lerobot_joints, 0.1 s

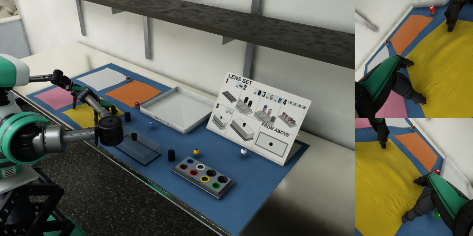R joints 98 41 -89 119 -126 75 -110, 497 -38 16, 1 1 -100, 98 21 2, 96, tips 15 -13 123, 21 102 126, 4 106 126, -12 107 122, -28 104 102. L joints 77 60 -66 123 54 -75 50, 509 159 16, 2 1 -100, -98 20 -2, 96, tips 15 13 123, 21 -102 125, 4 -106 125, -12 -106 122, -28 -102 103. Torso joints 208. Base. Camera -247 -1226 906, 62 55 -55, 66 -75 0
{"right_j1.pos": 98.5, "right_j2.pos": 41.3, "right_j3.pos": -89.1, "right_j4.pos": 119.1, "right_j5.pos": -125.8, "right_j6.pos": 75.3, "right_j7.pos": -109.7, "right_grip.pos": 100, "right_thumb_x.pos": 14.6, "right_thumb_y.pos": -13.1, "right_thumb_z.pos": 122.6, "right_index_x.pos": 21.3, "right_index_y.pos": 101.6, "right_index_z.pos": 125.5, "right_middle_x.pos": 3.7, "right_middle_y.pos": 105.8, "right_middle_z.pos": 125.9, "right_ring_x.pos": -12.3, "right_ring_y.pos": 107.1, "right_ring_z.pos": 121.8, "right_little_x.pos": -28.2, "right_little_y.pos": 104.2, "right_little_z.pos": 102.3, "left_j1.pos": 77.4, "left_j2.pos": 59.7, "left_j3.pos": -66.0, "left_j4.pos": 123.1, "left_j5.pos": 54.1, "left_j6.pos": -75.1, "left_j7.pos": 50.0, "left_grip.pos": 100, "left_thumb_x.pos": 14.9, "left_thumb_y.pos": 12.7, "left_thumb_z.pos": 122.5, "left_index_x.pos": 20.7, "left_index_y.pos": -101.8, "left_index_z.pos": 125.4, "left_middle_x.pos": 3.7, "left_middle_y.pos": -106.2, "left_middle_z.pos": 125.3, "left_ring_x.pos": -12.2, "left_ring_y.pos": -106.5, "left_ring_z.pos": 121.7, "left_little_x.pos": -28.0, "left_little_y.pos": -102.2, "left_little_z.pos": 103.5, "t1.pos": 208.2, "forward.pos": 0.0, "left.pos": 0.0, "turn_left.pos": 0.0}

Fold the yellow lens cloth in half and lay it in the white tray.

{"right_j1.pos": 98.2, "right_j2.pos": 41.3, "right_j3.pos": -89.3, "right_j4.pos": 119.2, "right_j5.pos": -126.3, "right_j6.pos": 75.1, "right_j7.pos": -109.5, "right_grip.pos": 100, "right_thumb_x.pos": 14.8, "right_thumb_y.pos": -12.8, "right_thumb_z.pos": 123.1, "right_index_x.pos": 21.5, "right_index_y.pos": 105.8, "right_index_z.pos": 123.9, "right_middle_x.pos": 3.8, "right_middle_y.pos": 105.9, "right_middle_z.pos": 125.4, "right_ring_x.pos": -12.4, "right_ring_y.pos": 107.2, "right_ring_z.pos": 121.8, "right_little_x.pos": -28.3, "right_little_y.pos": 104.2, "right_little_z.pos": 102.4, "left_j1.pos": 77.2, "left_j2.pos": 59.7, "left_j3.pos": -66.2, "left_j4.pos": 123.1, "left_j5.pos": 53.8, "left_j6.pos": -74.9, "left_j7.pos": 50.1, "left_grip.pos": 100, "left_thumb_x.pos": 14.9, "left_thumb_y.pos": 12.8, "left_thumb_z.pos": 122.5, "left_index_x.pos": 20.8, "left_index_y.pos": -106.0, "left_index_z.pos": 123.8, "left_middle_x.pos": 3.8, "left_middle_y.pos": -106.3, "left_middle_z.pos": 125.2, "left_ring_x.pos": -12.2, "left_ring_y.pos": -106.7, "left_ring_z.pos": 121.7, "left_little_x.pos": -28.1, "left_little_y.pos": -104.3, "left_little_z.pos": 102.4, "t1.pos": 208.2, "forward.pos": 0.0, "left.pos": 0.0, "turn_left.pos": 0.0}
